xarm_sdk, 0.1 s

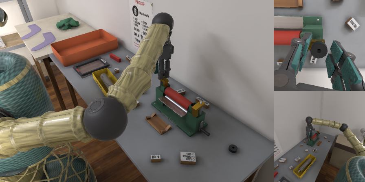R 719 161 179, -2 1 -100, -38 92 2, 41. Camera 692 -680 722, -9 79 -61, 100 6 -6
arm.set_servo_cartesian([719.0, 161.1, 179.1, 179.1, -0.6, -157.5])
arm.set_gripper_position(308)

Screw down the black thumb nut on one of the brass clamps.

arm.set_servo_cartesian([719.3, 161.8, 179.0, 179.1, -0.6, -157.6])
arm.set_gripper_position(156)
